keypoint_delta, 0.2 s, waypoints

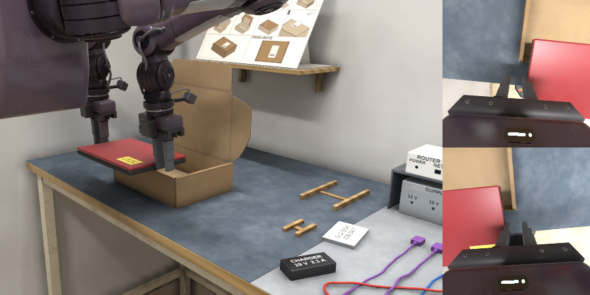R -127 317 1003, 7 100 2, 70 -4 -71, 25. L -328 317 1209, 2 100 6, 71 3 -71, 26. Base. Camera 1239, 0 26 96, 100 -2 0

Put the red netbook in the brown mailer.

R538498542490498509497502503 L542498531510499494503501501 B500500500
